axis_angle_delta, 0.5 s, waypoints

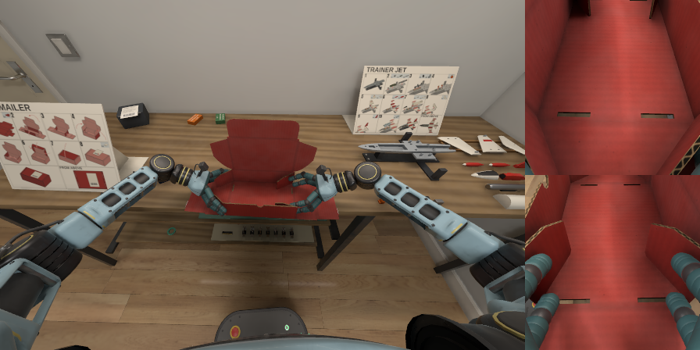R 469 -137 858, 13 86 -50, 99 -14 1, 92, tips 19 -55 131, 19 54 131, -19 55 131, -19 -55 131. L 502 89 844, -10 -86 -50, -99 12 0, 112, tips 19 85 120, 19 -79 123, -19 -74 126, -19 76 125. Base. Head -4 48. Camera 129 -5 1342, 67 -4 -74, -7 -100 0

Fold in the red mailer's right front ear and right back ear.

right position: -2.2 -7.5 3.0; rotation: 0.23 -0.87 0.43 14.2; gripper: 9.4; thumb: 0.0 -0.1 0.0; index: 0.0 0.2 0.0; middle: 0.0 0.1 0.0; ring: 0.0 0.0 0.0
left position: 0.0 -0.2 -0.8; rotation: -0.02 1.00 -0.06 0.4; thumb: 0.0 -0.4 0.2; index: 0.0 0.5 0.3; middle: 0.0 0.7 0.3; ring: 0.0 -0.9 0.4
base: 0.0 0.0 0.0
